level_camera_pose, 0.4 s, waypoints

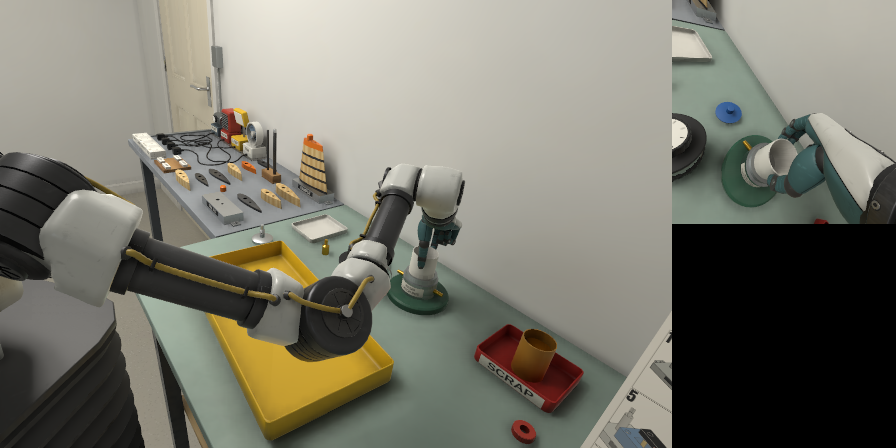R 230 441 722, 0 100 0, 43 0 90, 50, tips 15 13 125, 24 78 125, 6 77 125, -10 43 56, -22 41 51. Base. Camera 552, 4 47 88, 100 -8 0
R558610431500600500543500590050t500500500i500500500m500500500r500500500l500500500 B500500500

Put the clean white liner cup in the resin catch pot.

R557617431500600500543500590035t502513499i499494500m500494499r500499500l501499501
